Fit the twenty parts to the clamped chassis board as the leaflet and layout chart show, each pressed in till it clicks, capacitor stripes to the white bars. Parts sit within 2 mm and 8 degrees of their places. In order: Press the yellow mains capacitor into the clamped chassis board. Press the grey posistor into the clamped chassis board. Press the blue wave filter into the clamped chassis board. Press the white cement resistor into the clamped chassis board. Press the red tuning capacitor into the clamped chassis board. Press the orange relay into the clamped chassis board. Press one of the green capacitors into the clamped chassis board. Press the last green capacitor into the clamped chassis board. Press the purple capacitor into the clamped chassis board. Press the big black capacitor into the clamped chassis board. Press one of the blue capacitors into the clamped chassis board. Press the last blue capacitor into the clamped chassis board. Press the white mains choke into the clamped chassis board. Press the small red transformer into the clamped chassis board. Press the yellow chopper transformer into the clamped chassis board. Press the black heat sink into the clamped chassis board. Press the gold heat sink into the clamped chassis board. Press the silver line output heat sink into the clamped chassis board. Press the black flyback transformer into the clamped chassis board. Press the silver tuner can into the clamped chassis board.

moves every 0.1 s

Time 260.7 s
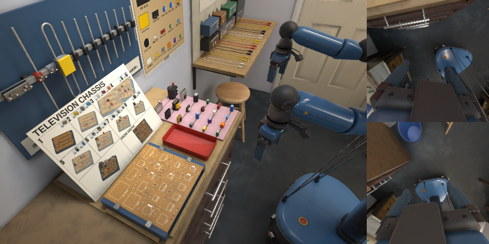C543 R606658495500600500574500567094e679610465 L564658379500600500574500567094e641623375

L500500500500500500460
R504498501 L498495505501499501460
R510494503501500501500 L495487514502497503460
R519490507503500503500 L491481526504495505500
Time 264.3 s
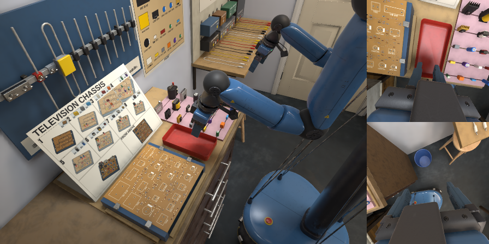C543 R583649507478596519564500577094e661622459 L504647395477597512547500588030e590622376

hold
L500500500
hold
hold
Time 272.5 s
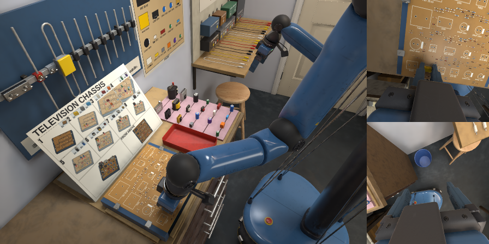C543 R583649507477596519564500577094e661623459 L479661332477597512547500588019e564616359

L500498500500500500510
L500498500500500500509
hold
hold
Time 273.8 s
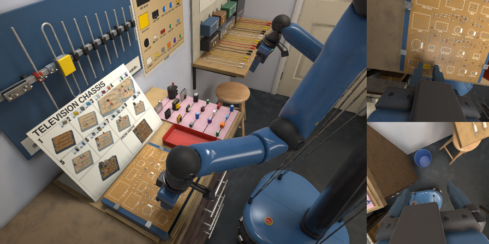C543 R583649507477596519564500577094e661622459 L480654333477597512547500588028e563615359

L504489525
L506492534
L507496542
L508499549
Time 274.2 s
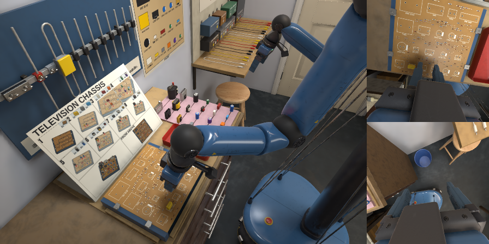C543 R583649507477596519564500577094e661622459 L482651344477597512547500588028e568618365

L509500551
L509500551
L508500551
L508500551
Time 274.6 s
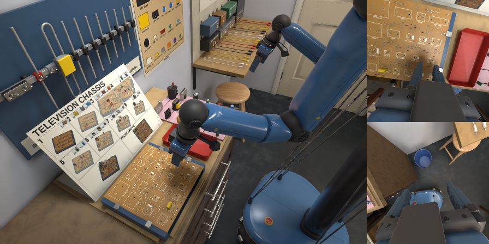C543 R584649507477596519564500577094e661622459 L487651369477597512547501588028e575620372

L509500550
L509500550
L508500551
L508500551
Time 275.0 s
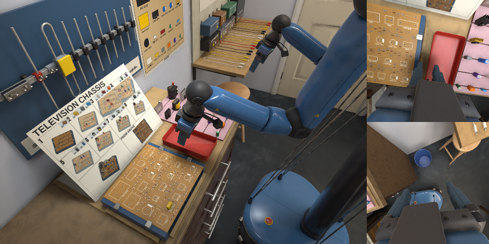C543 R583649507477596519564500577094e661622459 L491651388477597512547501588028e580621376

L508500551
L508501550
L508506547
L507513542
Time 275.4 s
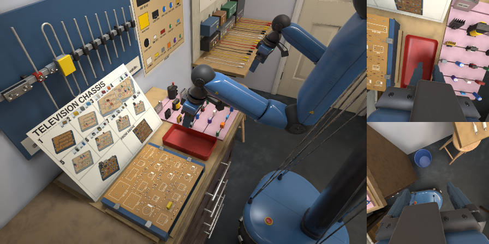C543 R583649507477596519564500577094e661622459 L496652413477597512547501588028e580621380

L506521534
L504526525
L503522516
L502514509
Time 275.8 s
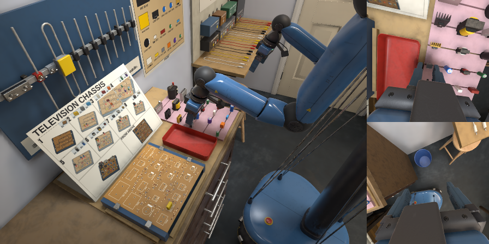C543 R583649507477596519564500577094e661622459 L498662425477597512547500588028e581621382

L501507503
L500502500
hold
hold
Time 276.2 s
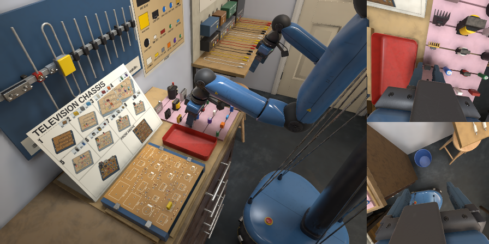C543 R583649507477596519564500577094e661622459 L498664425477597512547500588028e581621382

hold
hold
L500505500
L500510500
L500511500
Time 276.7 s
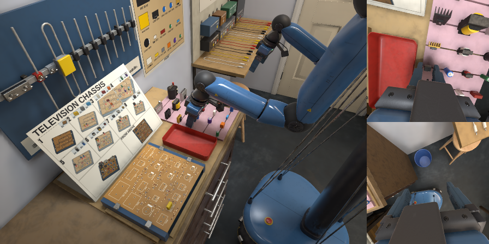C543 R584649507477596519564500577094e661622459 L498667425477597512547500588028e582621382

L501510500
L501507500
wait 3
L500499500500500500472
hold
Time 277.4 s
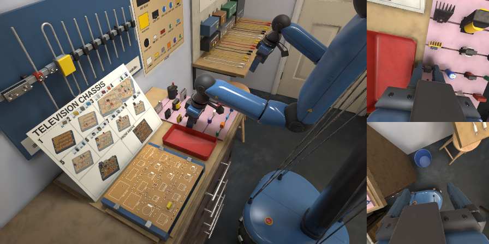C543 R583649507477596519564500577094e661622459 L498669425477597512547500588028e582621382

hold
hold
hold
hold
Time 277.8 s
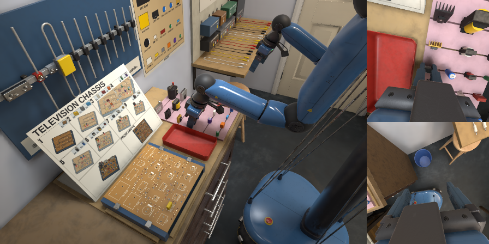C543 R583649507477596519564500577094e661622459 L498669426477597512547500588017e582621382

L500496500
L500488500
L499479496
L499472490
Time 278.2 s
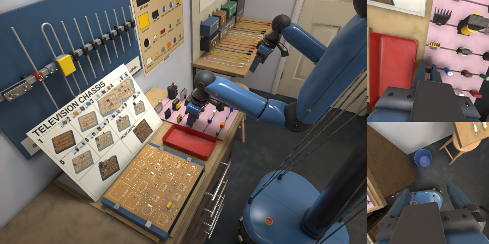C543 R583649507477596519564500577094e661622459 L498664425477597512547500588017e581621382

L498471480
L496477470
L494486460
L493495452
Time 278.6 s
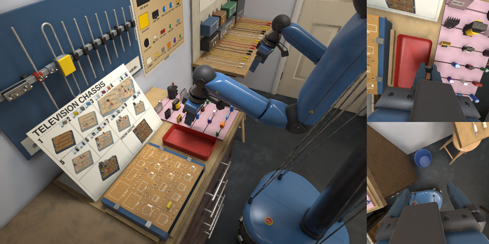C543 R584649508477596519564500577094e661622459 L496654415477597513547500588017e581621380

L493499448
L494500447
L493500448
L493500448
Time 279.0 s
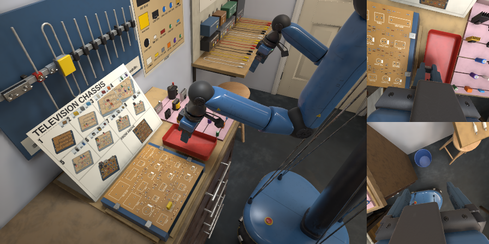C543 R583649507477596519564500577094e661622459 L492654390478597513548499588017e581621376

L492500447
L493500448
L493500448
L492500447
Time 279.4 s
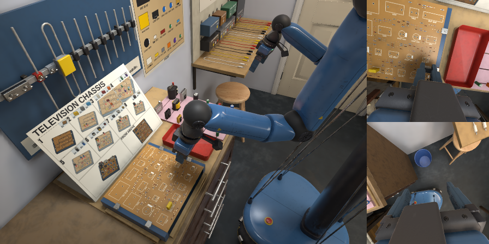C543 R583649507477596519564500577094e661622459 L488654367477597513548499588017e577621372

L493501449
L494503453
L495506461
L496509470
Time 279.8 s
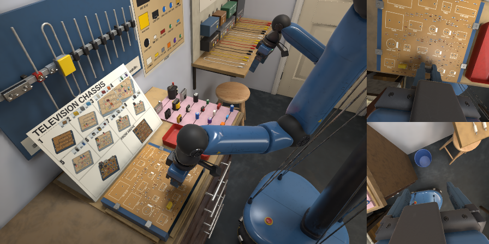C543 R583649507477596519564500577094e661622459 L485655346477597513547499588017e571619366

L497509479
L498507487
L499504494
hold
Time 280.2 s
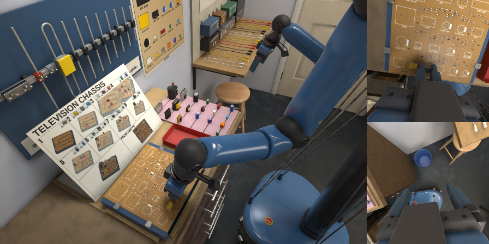C543 R583649507477596519564500577094e661622459 L484659340477597512547500588017e569618363

hold
hold
L500501500
L501502500
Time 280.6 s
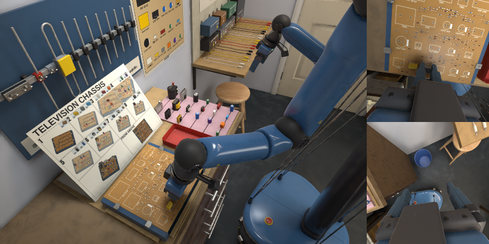C543 R583649507477596519564500577094e661622459 L484659340477597512547500588017e569618363

L501503500
L500504500
L500505500
L500507500
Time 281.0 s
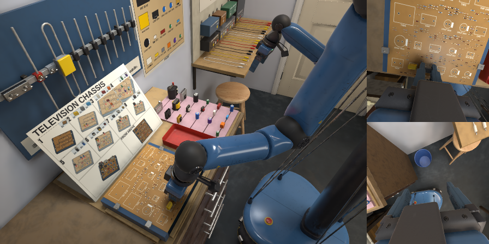C543 R583649507477596519564500577094e661622459 L484661340477597512547500588017e570618364

L500509500
L500511500
L500512500
L500510500
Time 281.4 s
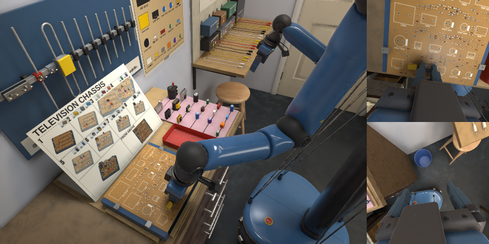C543 R584649508477595519564500577094e661622459 L484661340476596512547501588017e570618364

L500505500
L501500500
L501499500
hold
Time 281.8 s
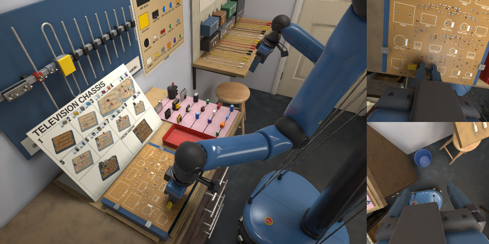C543 R583649507477596519564500577094e661623459 L484661340478597512547500588017e570618364

hold
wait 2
L500499500500500500511
hold
hold
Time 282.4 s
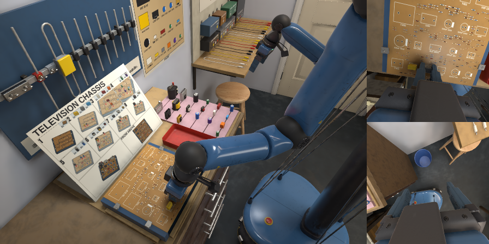C543 R583649507477596519564500577094e661623459 L484661340477597512547500588017e570618364

hold
hold
hold
L500498500
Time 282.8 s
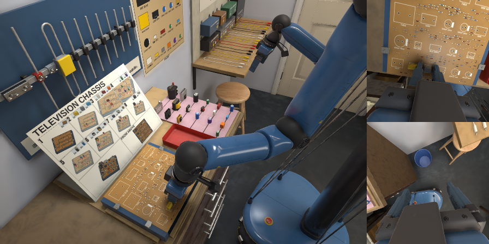C543 R584649507477596519564500577094e661622459 L484661340477597512547500588028e570618364

L500494500
L500489500
L501485500
L502485503
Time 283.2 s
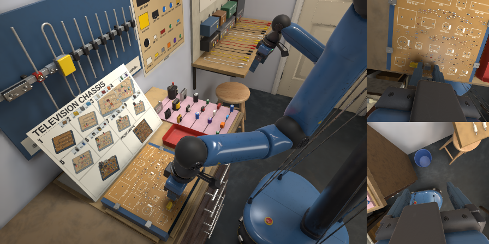C543 R583649507477596519564500577094e661622459 L484657340477597512547500588028e569618363

L505489509
L509494518
L514497527
L519499536
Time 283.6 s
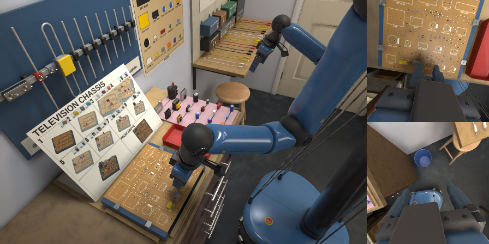C543 R583649507477596519564500577094e661622459 L489653349477597512547500588028e573620367

L523500543
L524500546
L524500547
L525500547
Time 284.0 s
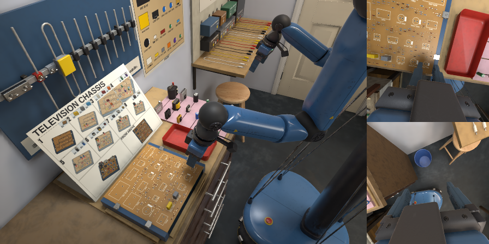C543 R584649508477596519564500577094e661622459 L499653367477597511547501588028e587622373

L525500547
L524500547
L524501547
L525501547
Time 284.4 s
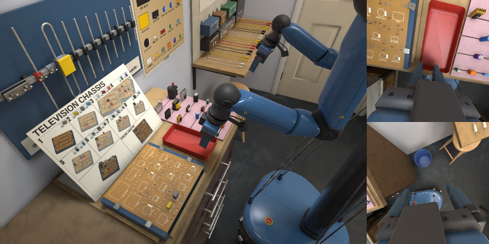C543 R583649507477596519564500577094e661622459 L512654389477597511547501588028e599623374

L525500548
L524500548
L524500548
L524502547
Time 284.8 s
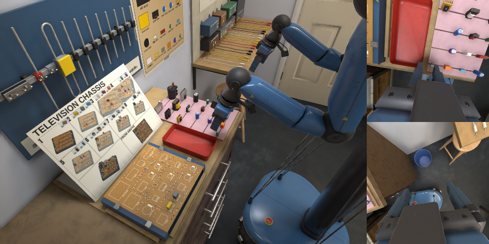C543 R584649507477596519564500577094e661622459 L523653410477597511547501588028e605622370

L524506547
L523511546
L521515543
L518517536
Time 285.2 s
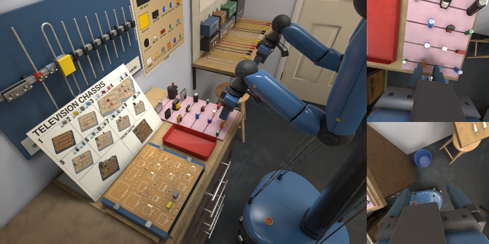C543 R584649507477596519564500577094e661622459 L534659428477597511547501588028e603622368

L514517528
L510515520
L506511512
L503506506
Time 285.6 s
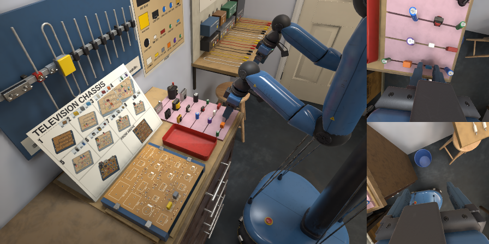C543 R583649507477596519564500577094e661622459 L538664436477597512547501588028e601622368

L501502503
hold
hold
L500504500
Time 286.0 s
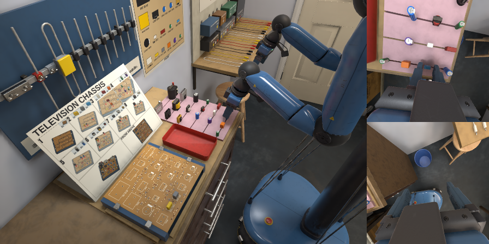C543 R584649507477596519564500577094e661622459 L538665436477597512547500588028e601622368

L500508499
L500510499
L500509500
hold
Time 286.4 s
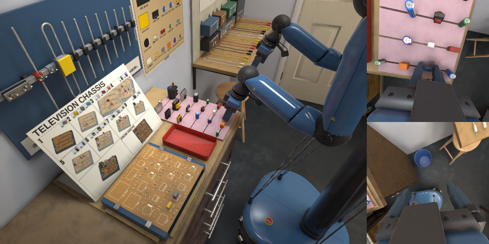C543 R584649507477596519564500577094e661622459 L538669436477597512547500588028e601622367

L500501500
hold
hold
L500500500500500500472
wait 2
L500499500
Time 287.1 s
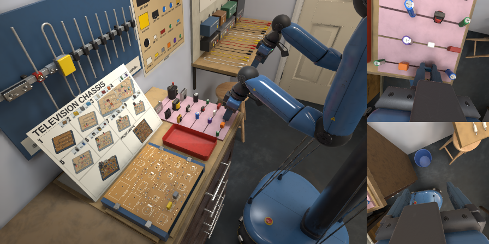C543 R583649507477596519564500577094e661622459 L538669436477597512547500588017e601622367

hold
hold
L500497500
L500493500
L498486497
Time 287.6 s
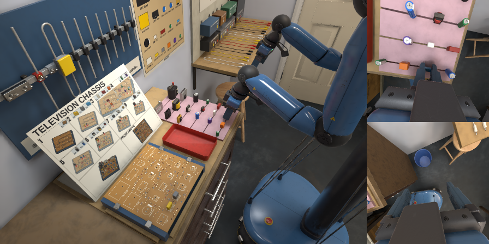C543 R583649507477596519564500577094e661622459 L538668436477597512547500588017e601622367

L494479492
L488476485
L482477477
L476481469
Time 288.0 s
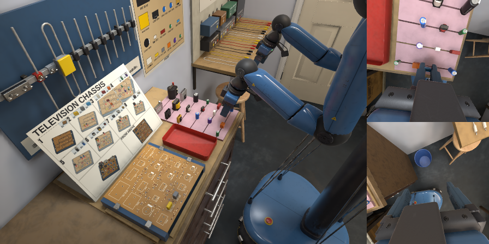C543 R584649507477596519564500577094e661622459 L533658430477597512547500588017e601622369

L472486463
L470492459
L468497458
L468500458
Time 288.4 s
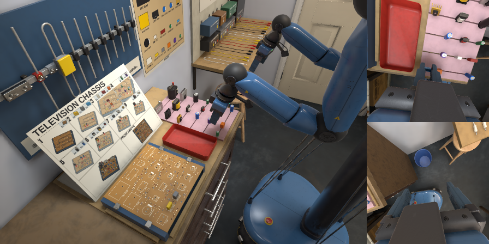C543 R584649507477596519564500577094e661622459 L519654413478597513547499588017e600622372

L468500459
L468500459
L468500458
L468500458
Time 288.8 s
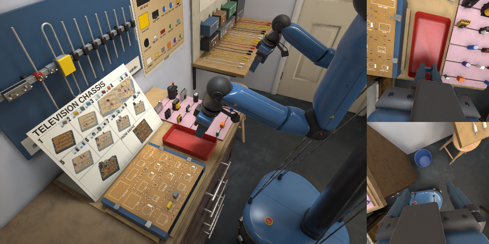C543 R584649507477596519564500577094e661622459 L505654395477597513548500588017e592623375

L468500458
L470502461
L472504464
L476507469
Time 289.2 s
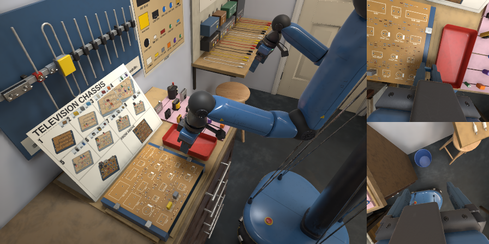C543 R583649507477596519564500577094e661622459 L491655379477597513547500588017e581621374

L481510475
L487510483
L493507490
L497503495
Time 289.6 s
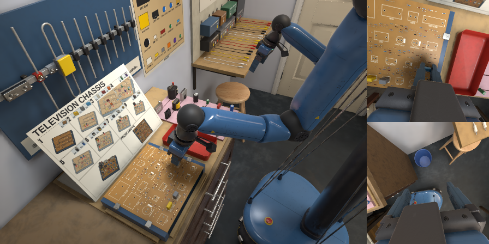C543 R583649507477596519564500577094e661622459 L485658371477597512547500588017e575620372

L499501499
hold
L500500500
hold
L500501500
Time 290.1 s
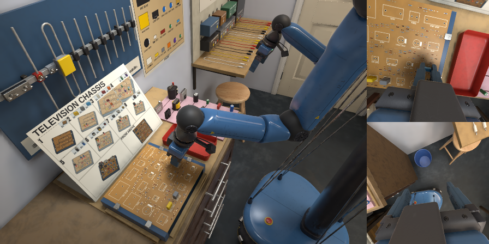C543 R583649507477596519564500577094e661622459 L484659370477597512547500588017e575620372

L500502500
L501503499
L501504499
L501505500
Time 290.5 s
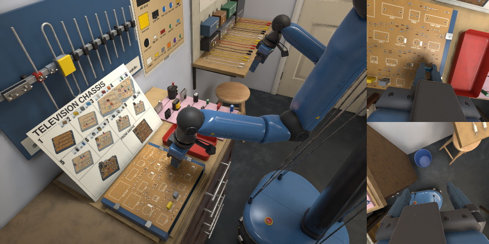C543 R583649507477596519564500577094e661622459 L484660370477597512547500588017e575620372

L500506500
L500508500
L500509500
L500511500
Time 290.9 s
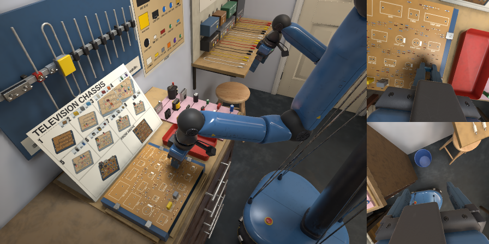C543 R584649508477595519564500577094e661622459 L484662370476596512547501588017e576620372

L500511500
L500508500
L500502500
L500500500
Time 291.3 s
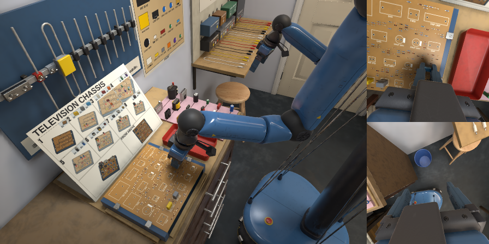C543 R584649507477596519564500577094e661623459 L484662370477596512547500588017e576620372

L500499500
hold
hold
hold
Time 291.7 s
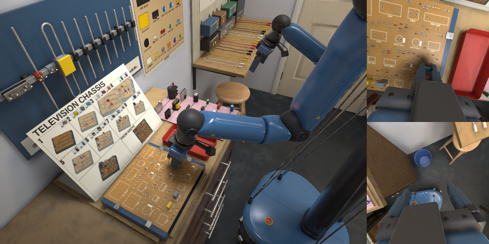C543 R584649507477596519564500577094e661623459 L484662370477597512547500588017e576620372

L500499500500500500510
L500499500500500500507
hold
hold
